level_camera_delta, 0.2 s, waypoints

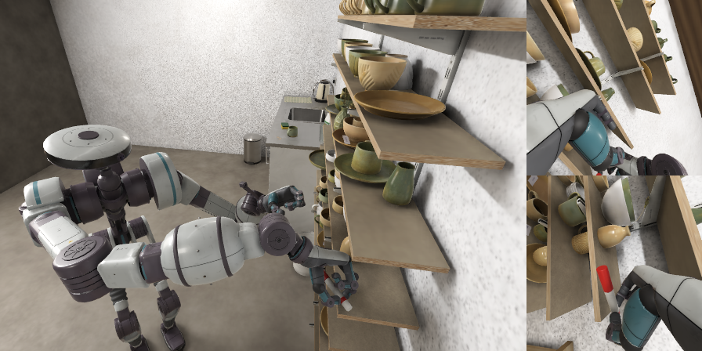R 215 611 435, 36 75 -55, 88 -8 47, 3, tips 24 40 133, 27 72 135, 8 55 78. L 95 511 683, 10 -25 -96, -89 41 -20, 23, tips 21 -28 153, 22 -89 155, 8 -54 93. Camera 641, 1 50 86, 100 -2 0

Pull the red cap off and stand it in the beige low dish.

R487500513520499504497t502509496i502491496m500500500 L500496488509500500500t500500500i500501500m500500501
